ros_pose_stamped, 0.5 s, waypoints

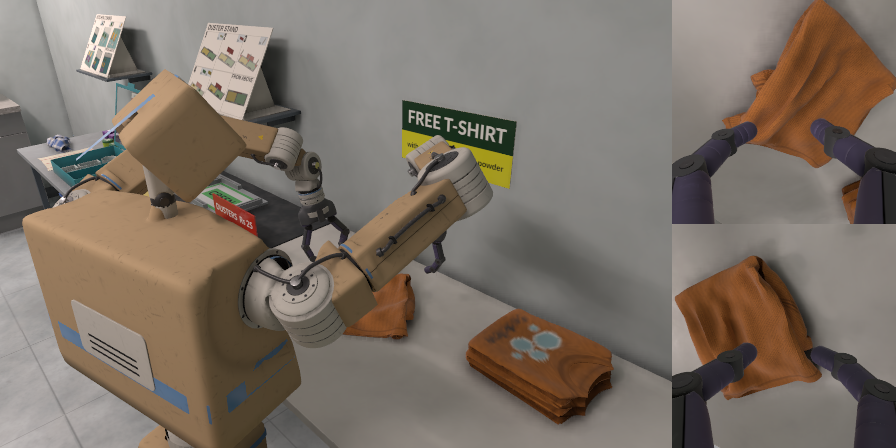R 525 -200 961, 16 27 -95, -7 -96 -29, 46, tips 0 -31 146, 0 31 146. L 471 12 943, 7 -21 -97, 81 -55 18, 45, tips 0 31 146, 0 -31 147. Base. Camera -428 -670 1579, 72 53 -44, 57 -82 -5
right_pose: {position: {x: 0.5246, y: -0.2004, z: 0.9607}, orientation: {x: -0.986, y: 0.048, z: -0.076, w: 0.141}}
right_gripper: {position: 0.0455}
right_thumb: {thumb_x: 0.0000, thumb_y: -0.0312, thumb_z: 0.1459}
right_index: {index_x: 0.0000, index_y: 0.0310, index_z: 0.1462}
left_pose: {position: {x: 0.4714, y: 0.0121, z: 0.9434}, orientation: {x: 0.881, y: 0.460, z: -0.018, w: 0.113}}
left_gripper: {position: 0.0452}
left_thumb: {thumb_x: 0.0000, thumb_y: 0.0310, thumb_z: 0.1462}
left_index: {index_x: 0.0000, index_y: -0.0308, index_z: 0.1465}
base: {forward: 0.0000, left: 0.0000, turn_left: 0.000}

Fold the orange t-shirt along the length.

right_pose: {position: {x: 0.4763, y: -0.2318, z: 0.9709}, orientation: {x: -0.934, y: 0.335, z: -0.016, w: 0.121}}
right_gripper: {position: 0.0451}
right_thumb: {thumb_x: 0.0000, thumb_y: -0.0310, thumb_z: 0.1458}
right_index: {index_x: 0.0000, index_y: 0.0307, index_z: 0.1462}
left_pose: {position: {x: 0.4124, y: -0.0092, z: 0.9436}, orientation: {x: 0.967, y: 0.232, z: -0.018, w: 0.108}}
left_gripper: {position: 0.0447}
left_thumb: {thumb_x: 0.0000, thumb_y: 0.0308, thumb_z: 0.1462}
left_index: {index_x: 0.0000, index_y: -0.0305, index_z: 0.1465}
base: {forward: 0.0001, left: 0.0000, turn_left: 0.001}
